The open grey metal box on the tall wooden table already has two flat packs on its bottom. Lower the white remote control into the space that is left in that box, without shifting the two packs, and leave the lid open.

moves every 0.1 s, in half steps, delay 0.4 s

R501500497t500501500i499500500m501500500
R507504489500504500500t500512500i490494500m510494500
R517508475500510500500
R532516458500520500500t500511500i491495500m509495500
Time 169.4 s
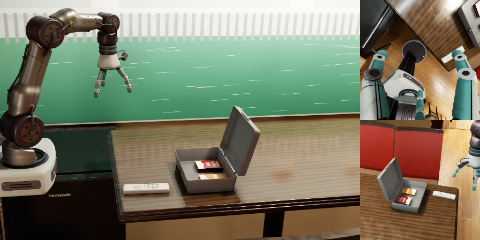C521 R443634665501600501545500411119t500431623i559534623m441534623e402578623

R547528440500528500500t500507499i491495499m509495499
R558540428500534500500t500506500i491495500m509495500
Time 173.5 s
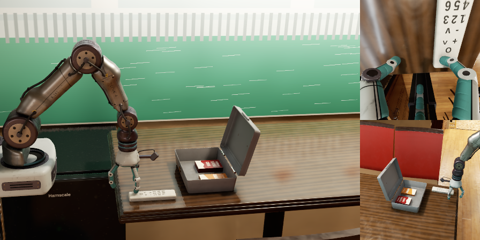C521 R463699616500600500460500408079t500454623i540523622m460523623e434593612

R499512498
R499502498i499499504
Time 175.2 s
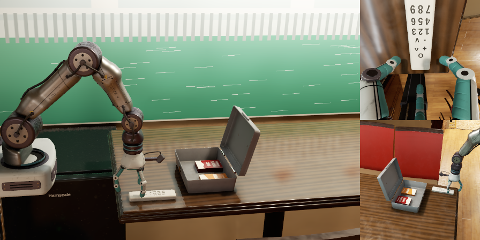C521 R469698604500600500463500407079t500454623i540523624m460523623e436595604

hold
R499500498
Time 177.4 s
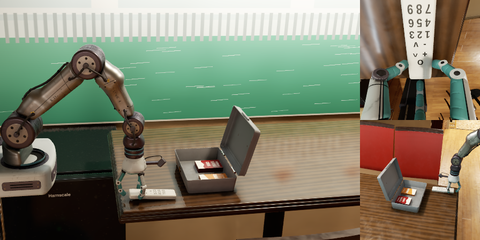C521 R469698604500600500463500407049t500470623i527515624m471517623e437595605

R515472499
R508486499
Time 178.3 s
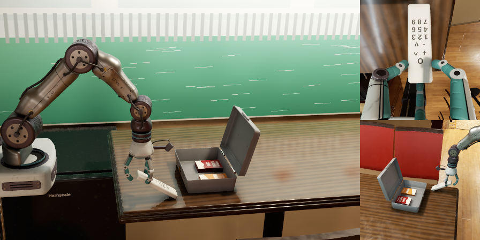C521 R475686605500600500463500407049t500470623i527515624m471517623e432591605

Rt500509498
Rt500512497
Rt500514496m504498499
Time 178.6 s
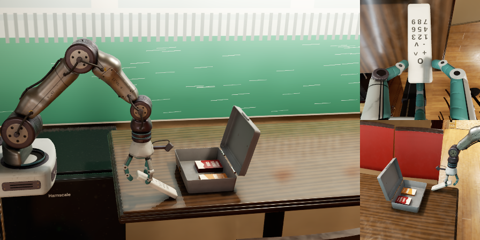C521 R474686605500600500463500407049t500470624i527515624m472516623e432591605

Rt500516495m505497499
hold
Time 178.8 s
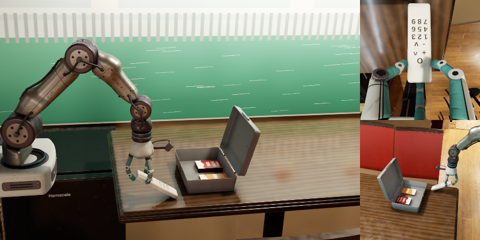C521 R475686605500600500463500407042t500468624i526515625m481511623e432591605

hold
R499486498500498500500
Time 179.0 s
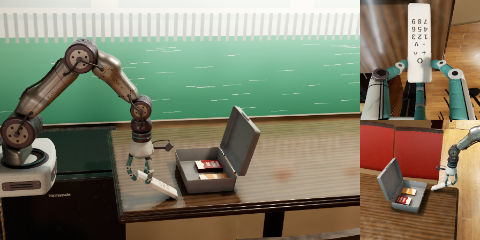C521 R475686605500600500463500407041t500469624i526515625m482511624e432591605

R497470499500494500500t500499500m501500499
R496460501500488500500
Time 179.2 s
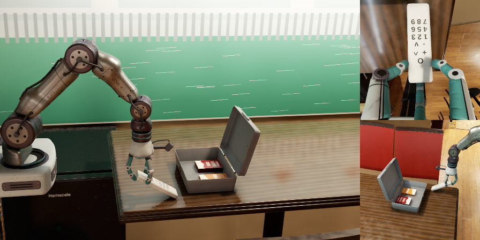C521 R475686605500600500463500407040t500471623i527516625m482510624e432591605

R497456503499480498500t500497501
R500458506499472498500
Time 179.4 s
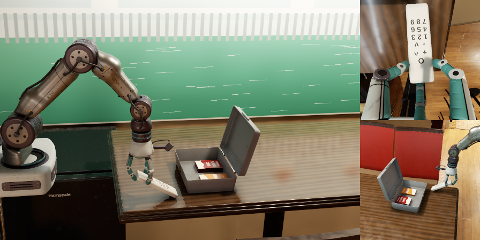C521 R475686605500600500463500407040t500472623i528516625m483510624e432591605

R504462511499466498500t500506499
R510468516499464496500t500512497
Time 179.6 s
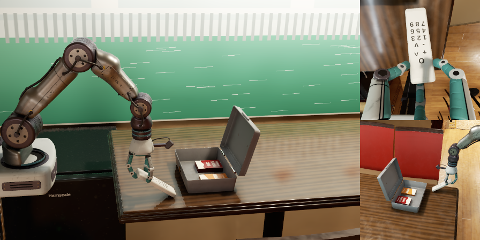C521 R474682605500600500466500406039t500471623i528516625m485509623e429588605

R513472519501464496500
R515476520499464496500
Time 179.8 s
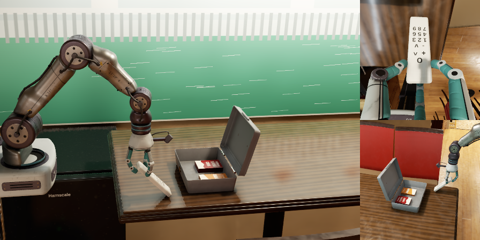C521 R474679606501600500471500404040t500467624i525514625m484509623e428588605

R518478523500464494500t500505499
R521482525500464494500t500507499
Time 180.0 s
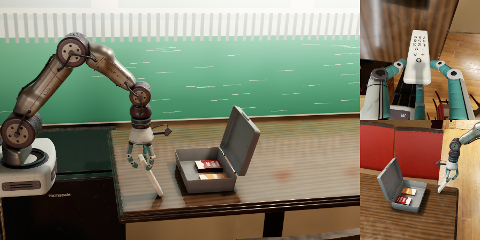C521 R475675607501600500483500401040t500466624i524514625m484509623e426586606

R523484526498466494500t500509498
R529486528498466494500t500513497
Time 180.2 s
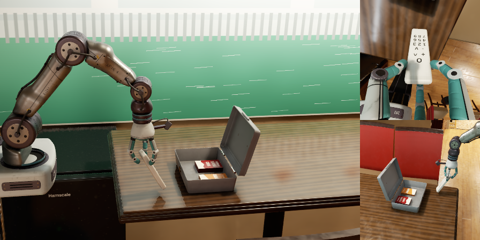C521 R476671610503600500500500400039t500468624i525515625m484509623e425586607

R531488530498464494500t500515496
R532488532497464492500t500517495
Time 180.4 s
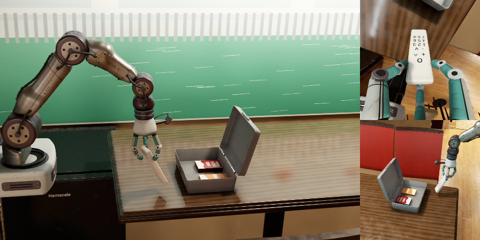C521 R479669612505600500513500401040t500468624i525515625m484509623e425586609

R534490533499464492500
R537492534497464492500
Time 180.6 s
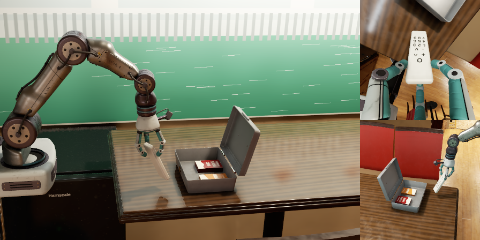C521 R481667615507600501525499403039t500469624i525515625m484509623e426587610

R539494533497464492500
R541496535497466492500
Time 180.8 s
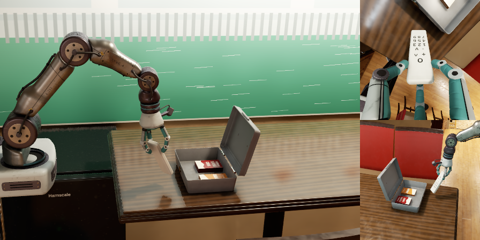C521 R485666619509600501538498407039t500471623i527516625m484509623e428588611

R541496535497466492500
R545498533497464491500
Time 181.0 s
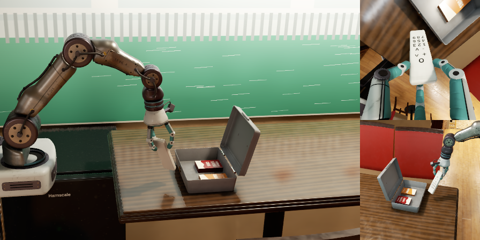C521 R488666622511599502547496412039t500474623i529517626m484509623e429589612

R548500535497464491500t500493502
R551504533497466491500t500487503
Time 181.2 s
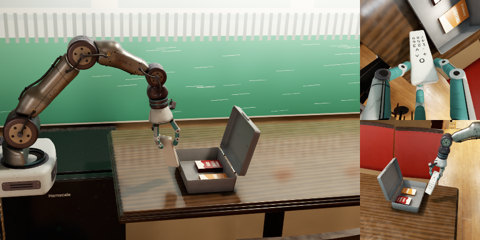C521 R492665625513599502558494419039t500475623i530517626m484509623e431591614

R553504533497466491500t500483503
R554506528497466491500t500490501
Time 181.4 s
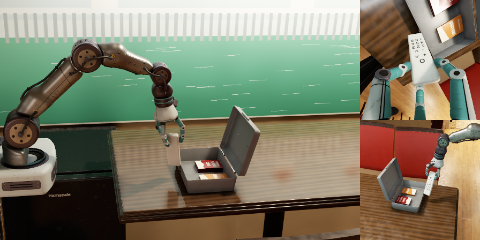C521 R497665629515599503567492427038t500477622i531518626m484509623e434593616

R551508525495466491500t500503500
R544510519496470493500t500513499i495498499
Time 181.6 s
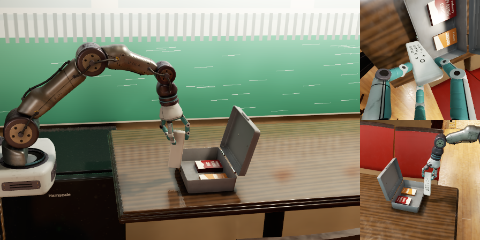C521 R501665633517599504577490437039t500476622i532519626m484509623e438597618

R539508514496474495500
R530506507496480495500
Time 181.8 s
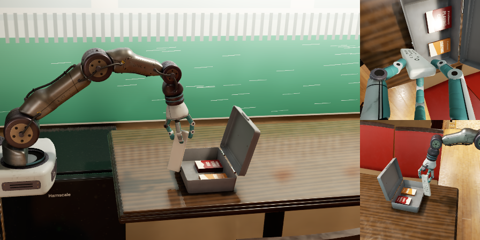C521 R508665638519598505585486450043t500459625i522513625m484509623e443605621

R518506502499486496500e528570508
R508502499499492498500t500507499i491495498e514548504
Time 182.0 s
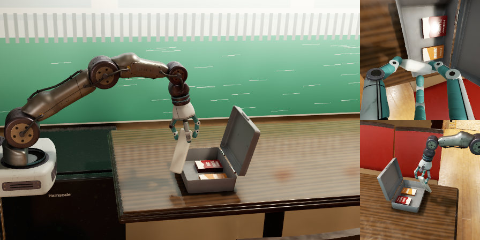C521 R514667641521598505590483461043t500457625i520511624m484509623e448612622

Rt500505499e507524502
Ri490494497
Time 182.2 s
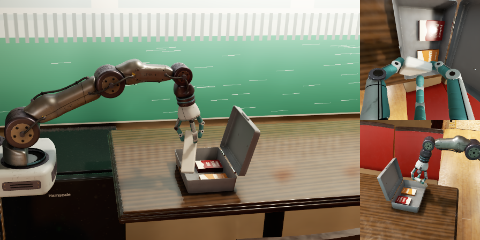C521 R518668642521598506593481469041t500462625i522513625m484509623e451620624

hold
hold
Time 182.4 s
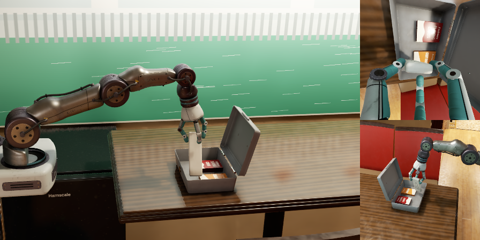C521 R519668642522597506594480472040t500464625i523513625m484509623e452624624

R497490497
R495482497501500497500
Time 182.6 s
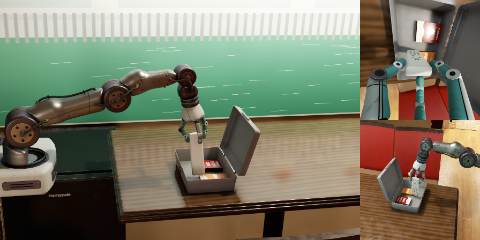C521 R520668643522597506594480474040t500464625i522513625m484509623e453627624

R492478501
R489480504
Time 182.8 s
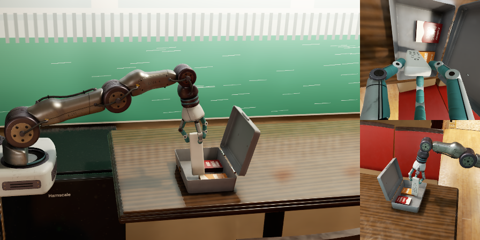C521 R520668643522597506594480474040t500463624i521512625m484509623e453627624

R485484507
R483490512500498500500
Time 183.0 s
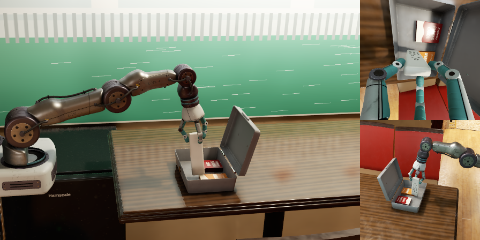C521 R520668643522597506594480474040t500463624i521512625m484509623e453627624

R481496519
R482500527502498499500
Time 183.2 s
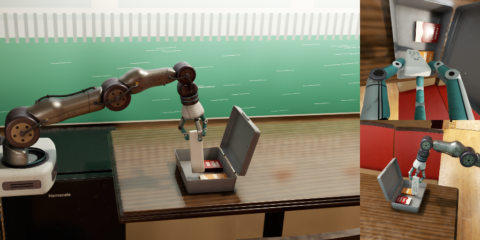C521 R519666643523597506594480474040t500463624i521512625m484509623e452624624

R482502534503496501500
R482504540
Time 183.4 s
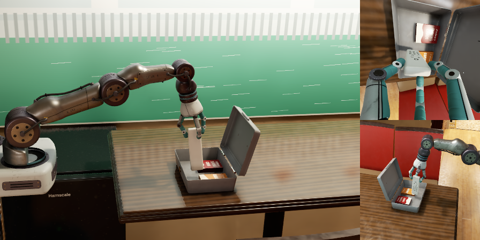C521 R518664644523597507594479474040t500463624i521512625m484509623e451620624

R483508544501496502500
R483510544503496501500
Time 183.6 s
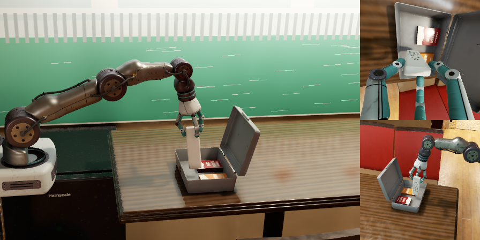C521 R516664646523597507595480475040t500463624i521512625m484509623e449617625

R486508541
R488506534503498501500
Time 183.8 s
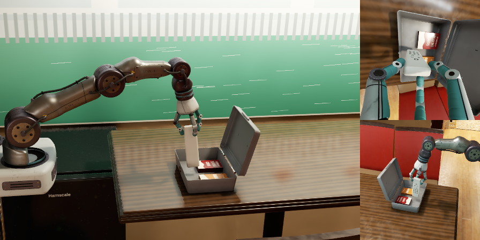C521 R514664651522597508595480476040t500463624i521512625m484509623e448616628

R490506527
R494506519
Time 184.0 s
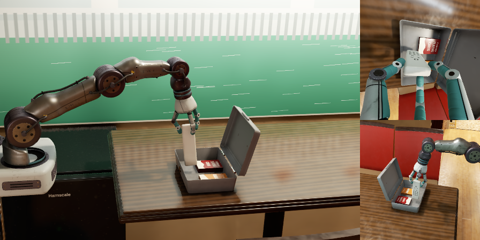C521 R513665655522597508595481477040t500463624i521512625m484509623e448616629

R495502510
hold
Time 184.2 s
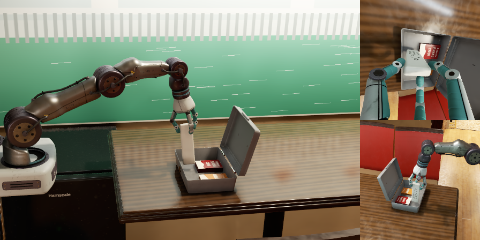C521 R512666659521597509596481478040t500463624i521512625m484509623e447617632

hold
hold
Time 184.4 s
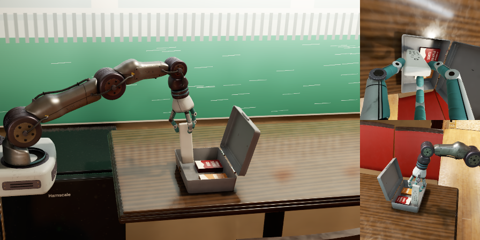C521 R511667662521597509596482478040t500463624i521512625m484509623e447620633

hold
hold
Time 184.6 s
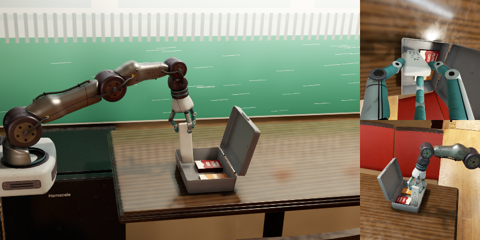C521 R511668664521597509596482478040t500463624i521512625m484509623e448621635

hold
R496498495
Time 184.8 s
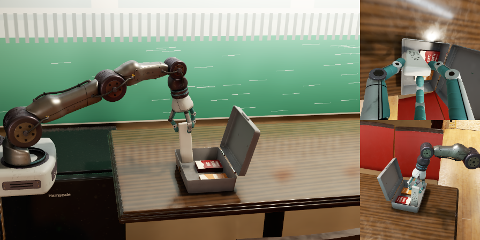C521 R511668664521597509596482478040t500463624i521512625m484509623e448621635

hold
hold
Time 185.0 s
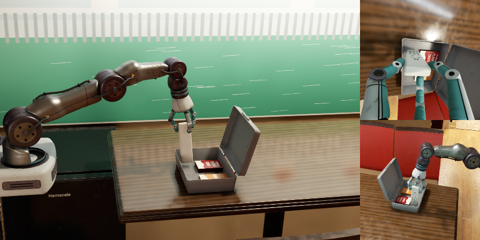C521 R511668664521597510596482478040t500463624i521512625m484509623e448621635

hold
R496500506500498500500
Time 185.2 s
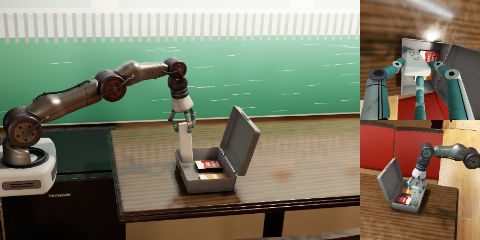C521 R511668664521597510596482478040t500463624i521512625m484509623e448621635

R492502515502496499500
R489504523502496499500
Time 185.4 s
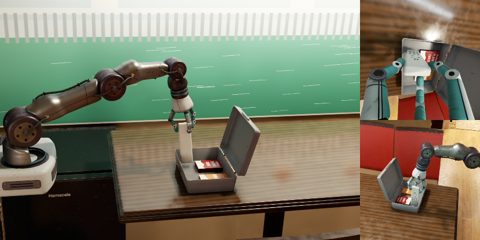C521 R511668664521597509596482478040t500463624i521512625m484509623e447620634

R487506525502496499500
R490508520502496499500
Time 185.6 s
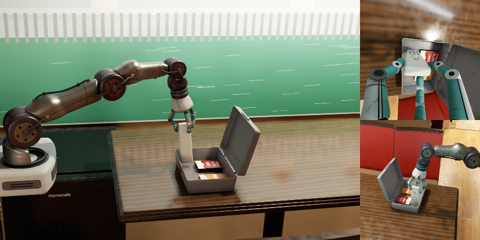C521 R511668664521597509596482478040t500463624i521512625m484509623e447620634

R494510513
R496508506
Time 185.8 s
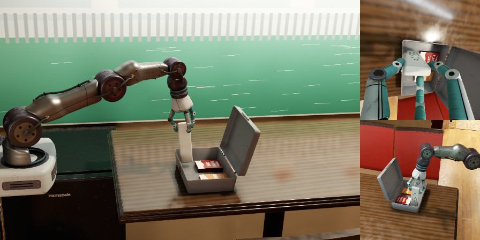C521 R510668666521597510596482479040t500463624i521512625m484509623e447621635

R496508501
R497506497
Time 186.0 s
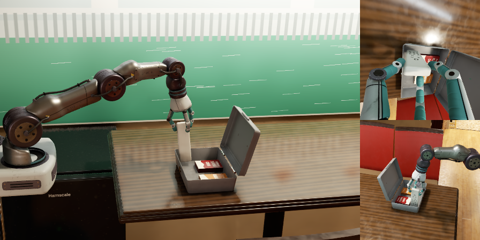C521 R509669669521597510596481481040t500463624i521512625m484509623e447622637

R497502492
R501502489
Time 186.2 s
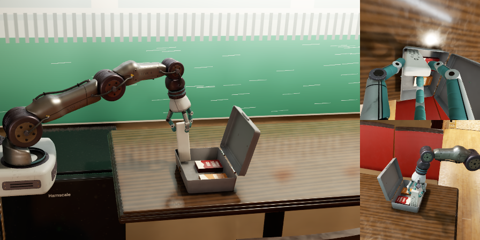C521 R509670671521597511596481481040t500463624i521512625m484509623e446622638

R501502485
R504502480499502503500
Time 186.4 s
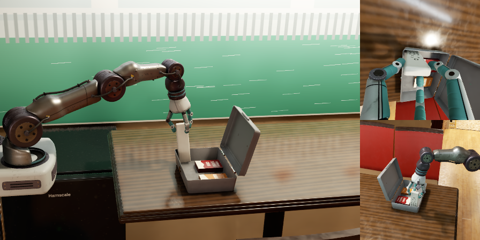C521 R509671671521597511596481481040t500463624i521512625m484509623e446622638

R506502475
R508502468499504503500
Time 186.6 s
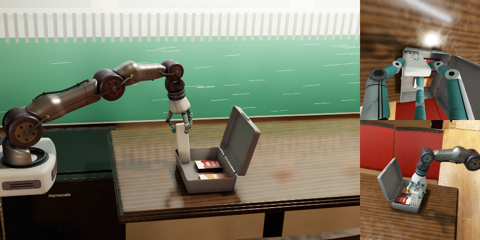C521 R509671671521597511596481481040t500463624i521512625m484509623e446621638

R509502463499504503500
R509502459499504503500
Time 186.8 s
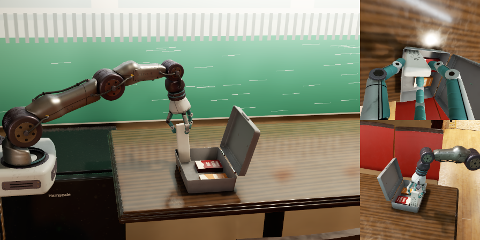C521 R509671670521597511596481481040t500463624i521512625m484509623e446621637

R509504459499504503500
R509506459499504503500
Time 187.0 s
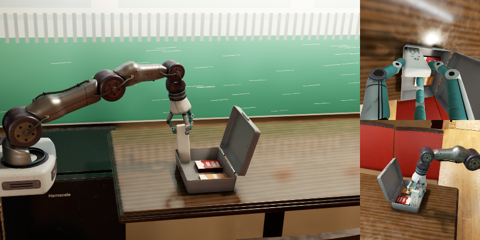C521 R509671668520597510596482481040t500463624i521512625m484509623e447622636

R509508459499504503500
R507508460499504503500
